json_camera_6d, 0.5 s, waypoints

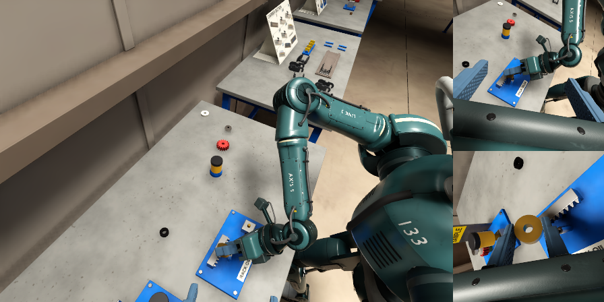R -3 254 619, -77 37 52, 56 3 82, 37. L 9 223 354, 14 -35 93, 99 10 -11, 110. Base. Camera 736, 7 -67 -74
{"right": {"position": [-0.003, 0.254, 0.619], "rotation": [-0.289, -0.929, 0.231, 0.564, 0.030, 0.825], "gripper": 0.037}, "left": {"position": [0.009, 0.223, 0.354], "rotation": [0.049, -0.934, -0.355, 0.989, 0.095, -0.113], "gripper": 0.110}, "base": [0.000, 0.000, 0.000]}

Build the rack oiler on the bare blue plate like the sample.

{"right": {"position": [0.013, 0.256, 0.621], "rotation": [-0.442, -0.890, -0.111, 0.468, -0.335, 0.818], "gripper": 0.030}, "left": {"position": [0.009, 0.223, 0.353], "rotation": [0.049, -0.934, -0.355, 0.989, 0.095, -0.113], "gripper": 0.110}, "base": [0.000, 0.000, 0.000]}
